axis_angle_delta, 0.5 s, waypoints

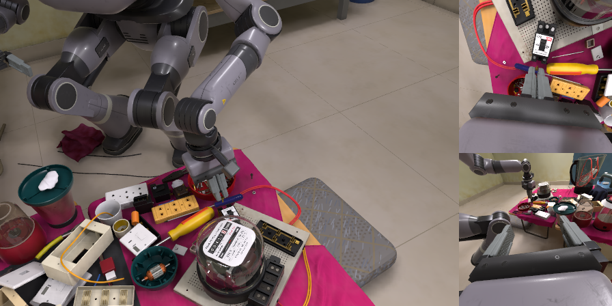R 315 -112 505, 22 95 -22, 98 -22 3, 94. L 390 447 346, -4 14 -99, 68 -72 -13, 6. Camera 886 663 948, -69 -26 -67, -31 95 -5

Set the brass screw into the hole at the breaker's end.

left position: 1.0 0.8 -1.2; rotation: 0.27 -0.74 -0.62 0.8; gripper: 0.7
